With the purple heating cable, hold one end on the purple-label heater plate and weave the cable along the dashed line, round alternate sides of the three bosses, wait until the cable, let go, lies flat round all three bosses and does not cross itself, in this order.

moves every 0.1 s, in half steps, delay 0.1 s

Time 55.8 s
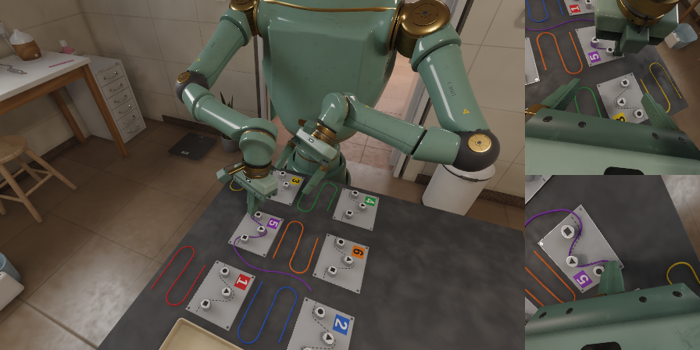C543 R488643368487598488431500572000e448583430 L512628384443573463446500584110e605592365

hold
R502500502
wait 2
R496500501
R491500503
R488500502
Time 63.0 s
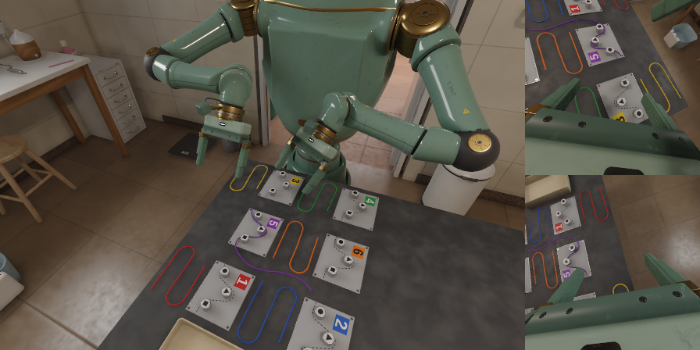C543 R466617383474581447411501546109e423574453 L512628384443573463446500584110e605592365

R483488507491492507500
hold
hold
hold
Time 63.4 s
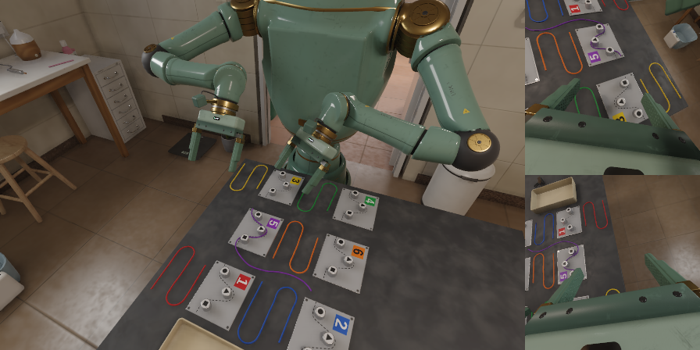C543 R463615384473577441409500541109e419574459 L512628384443573463446500584110e605592365

hold
hold
hold
hold
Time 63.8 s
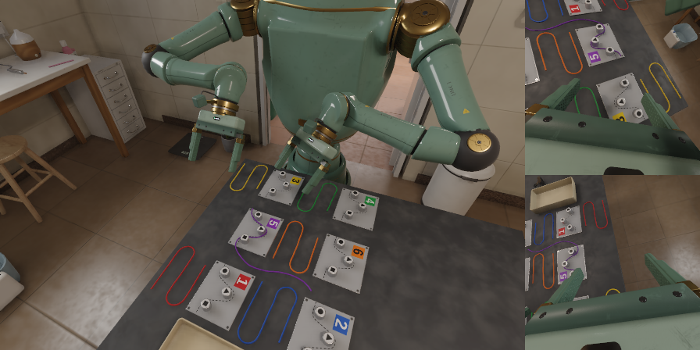C543 R463615384473577442409500541109e419574459 L512628384443573463446500584110e605592365

hold
hold
hold
hold
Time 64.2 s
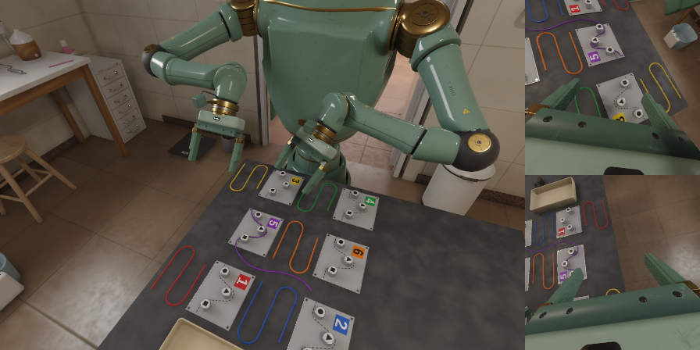C543 R463615384473577442409500541109e419574459 L512628384443573463446500584110e605592365

hold
hold
hold
hold
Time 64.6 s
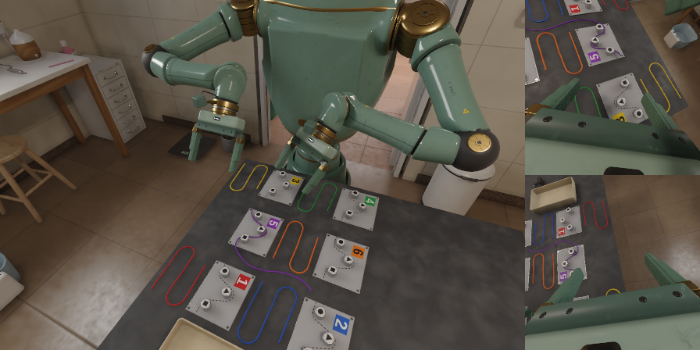C543 R463615384473577442409500541109e419574459 L512628384443573463446500584110e605592365

hold
hold
hold
hold
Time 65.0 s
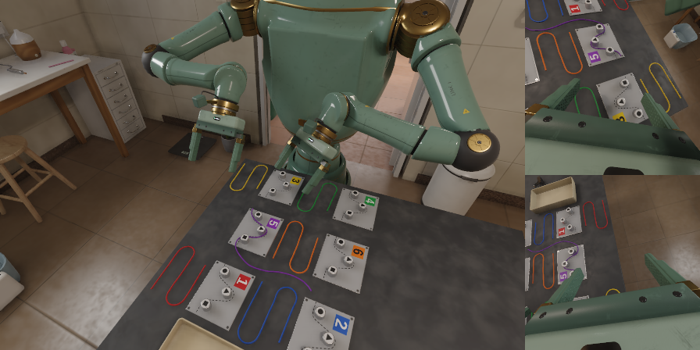C543 R463615384473577442409500541109e419574459 L512628384443573463446500584110e605592365

hold
hold
hold
hold
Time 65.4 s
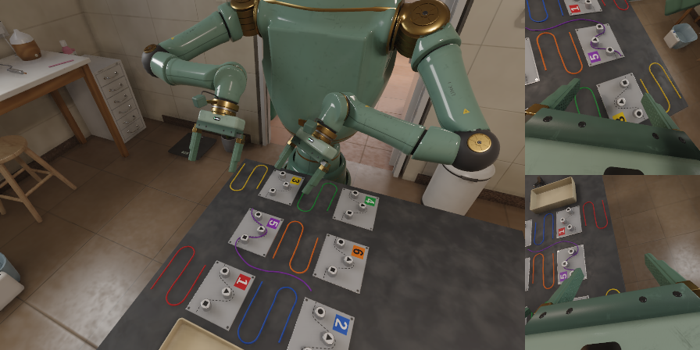C543 R463615384473577442409500541109e419574459 L512628384443573463446500584110e605592365

hold
hold
hold
hold
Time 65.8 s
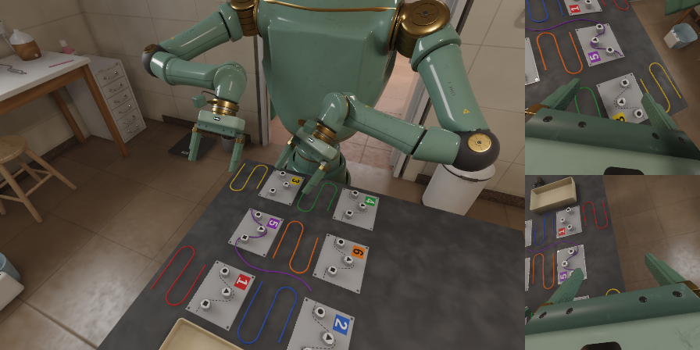C543 R463615384473577442409500541109e419574459 L512628384443573463446500584110e605592365

hold
hold
hold
hold
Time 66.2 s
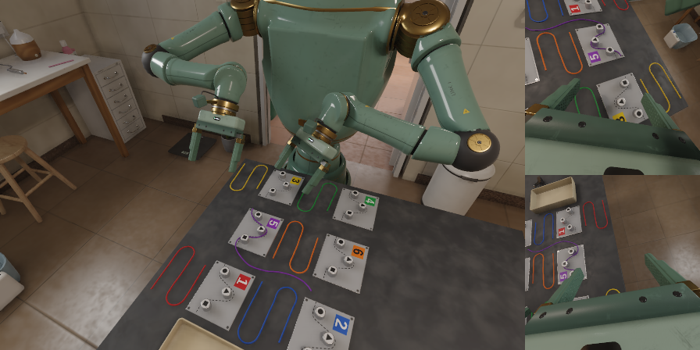C543 R463615384473577442409500541109e419574459 L512628384443573463446500584110e605592365

done
